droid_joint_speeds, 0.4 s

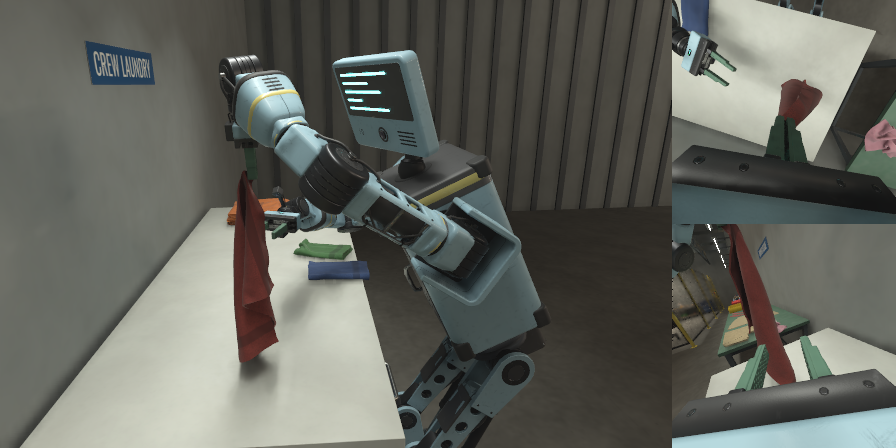R joints 69 51 -42 122 99 -28 -27, 496 -81 1093, 37 93 -7, 93 -37 1, 45. L joints 148 23 -78 67 119 -116 -121, 491 138 1305, -1 -17 -99, -3 99 -17, 3. Torso joints 420. Base. Camera 356 1134 1489, -4 -95 -29, -100 5 -2

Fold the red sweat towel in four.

[-0.33, -0.16, 0.15, -0.15, 0.03, -0.15, -0.16, 0.59, -0.27, -0.06, -0.01, -0.14, -0.08, 0.00, -0.11, 1.00, 0.097, 0.000, 0.000, 0.000]
